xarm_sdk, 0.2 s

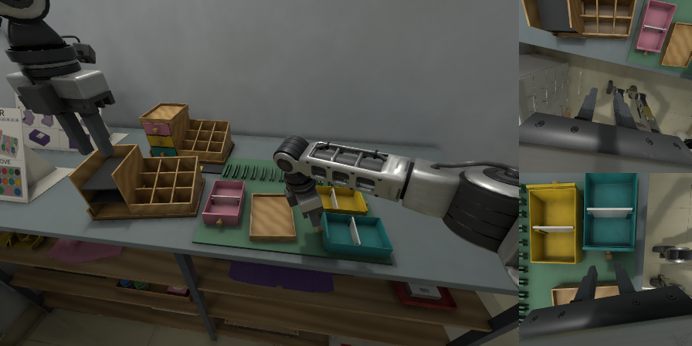R 513 -72 922, 10 -34 -93, -96 -26 0, 31. L 400 341 1158, 0 0 -100, 0 -100 0, 30. Base. Head 8 37. Camera 126 13 1347, 79 12 -61, 15 -99 0
right.set_servo_cartesian([512.9, -71.9, 922.2, -179.9, -20.8, -74.8])
right.set_gripper_position(241)
left.set_servo_cartesian([400.3, 340.8, 1158.2, 179.9, 0.0, -0.2])
left.set_gripper_position(232)
base.move(0.0, 0.0, 0.0)
head.move(8.3, 37.4)

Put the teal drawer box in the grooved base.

right.set_servo_cartesian([511.8, -72.7, 916.0, -179.9, -22.3, -85.8])
base.move(0.0, 0.1, 0.0)
